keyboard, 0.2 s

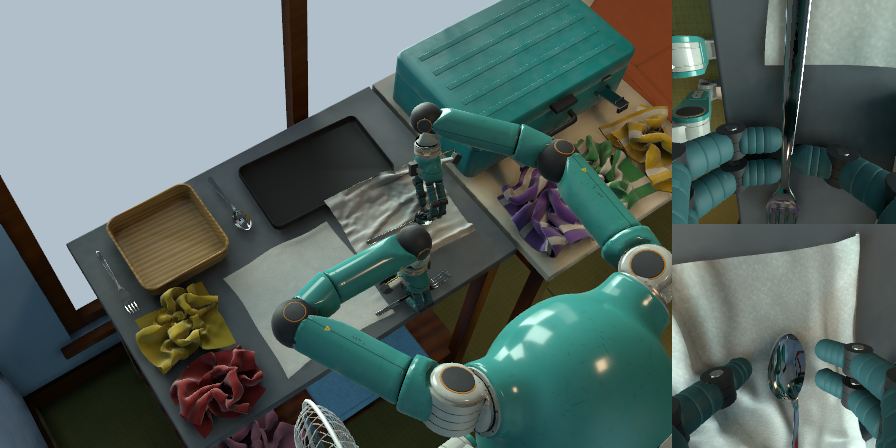R 256 1656 1066, 10 91 -41, 36 -42 -83, 44, tips 0 -32 145, 12 30 147, -12 30 146. L 208 1687 844, 7 100 -3, -52 6 85, 4, tips 0 13 128, 12 -9 130, -12 -8 130. Base. Camera 2466, 2 85 52, 100 -2 0

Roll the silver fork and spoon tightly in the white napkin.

R> a1 r4 z3 L> x4 thumb 0 -1 0
